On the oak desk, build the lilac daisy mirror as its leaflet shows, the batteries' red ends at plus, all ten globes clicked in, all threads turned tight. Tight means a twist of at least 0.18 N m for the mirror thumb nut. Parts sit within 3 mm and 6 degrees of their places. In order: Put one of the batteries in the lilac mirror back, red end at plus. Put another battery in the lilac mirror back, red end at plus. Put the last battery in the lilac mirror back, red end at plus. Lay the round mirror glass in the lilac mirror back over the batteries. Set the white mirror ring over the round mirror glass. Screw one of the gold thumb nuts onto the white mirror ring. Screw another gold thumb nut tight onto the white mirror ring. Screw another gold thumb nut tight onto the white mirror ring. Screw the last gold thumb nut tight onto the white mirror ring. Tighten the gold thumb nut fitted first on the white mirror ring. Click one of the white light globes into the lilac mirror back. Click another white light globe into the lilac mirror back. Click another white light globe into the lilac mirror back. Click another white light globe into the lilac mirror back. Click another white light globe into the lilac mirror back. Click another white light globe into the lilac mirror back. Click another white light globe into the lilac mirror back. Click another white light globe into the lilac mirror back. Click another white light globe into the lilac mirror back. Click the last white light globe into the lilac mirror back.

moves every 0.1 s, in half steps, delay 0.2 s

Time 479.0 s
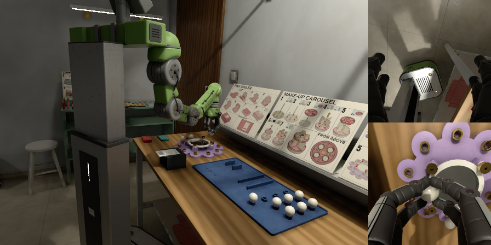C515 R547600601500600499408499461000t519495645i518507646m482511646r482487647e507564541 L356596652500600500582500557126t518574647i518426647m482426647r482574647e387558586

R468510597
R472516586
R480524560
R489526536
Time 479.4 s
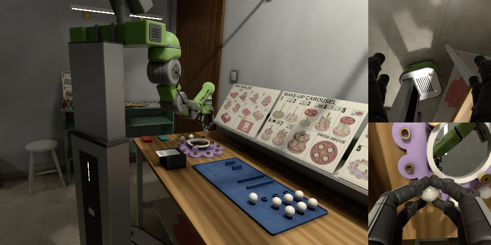C515 R540602622500600498408499462000t519495645i518507646m482511646r482487647e507559556 L356596652500600500582500557126t518574647i518426647m482426647r482574647e387558586

R495520514
R500508503
Rt499508496i500485493m500484493r500518492
R500500497t499506497i500488494m500487494r500515493
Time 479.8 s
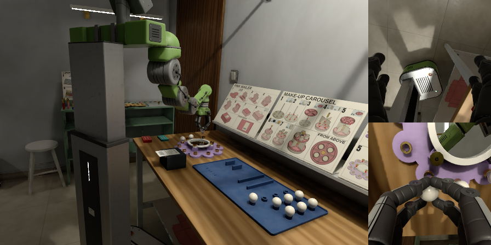C515 R536607632500600499408500462000t519495645i518507646m482511646r482487647e506555562 L356596652500600500582500557126t518574647i518426647m482426647r482574647e387557586

hold
hold
hold
hold
R504498495
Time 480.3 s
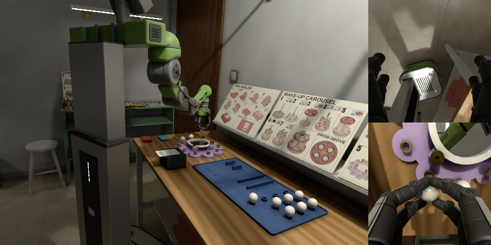C515 R536607632500600500408500462000t519495645i518507646m482511646r482487647e506556562 L356596652500600500582500557126t518574647i518426647m482426647r482574647e387557586

hold
Re501472494
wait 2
R499516496
R500532493
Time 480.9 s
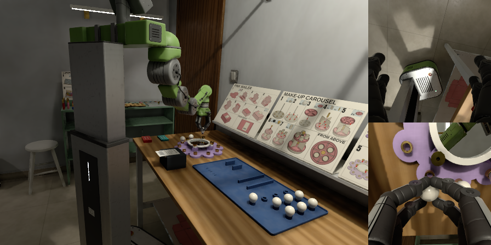C515 R537607632500600500408500462000t519495645i518507646m482511646r482487647e506556562 L356596652500600500582500557126t518574647i518426647m482426647r482574647e387557586

R500544493
R499542496
R498534497
R500522497t499507496i500485493m500485493r500517492
